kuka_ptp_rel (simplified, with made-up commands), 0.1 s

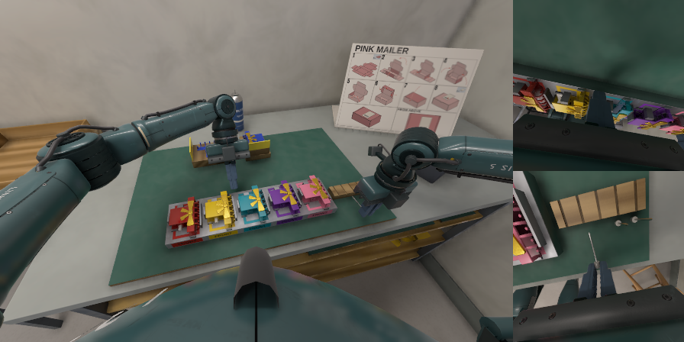R joints 101 66 -116 120 -94 74 39, 382 -286 881, 1 0 -100, 24 -97 0, 8. L joints 77 15 -83 62 104 -103 -119, 464 65 891, -51 -12 -85, 23 -97 1, 0. Torso joints 380. Base. Head 0 46. Camera 110 0 1310, 70 0 -72, 0 -100 0

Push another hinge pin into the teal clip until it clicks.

R: PTP_REL {A1 1.06, A2 -2.25, A3 1.81, A4 2.00, A5 1.40, A6 1.64, A7 3.97}
R: GRIP(0.0)
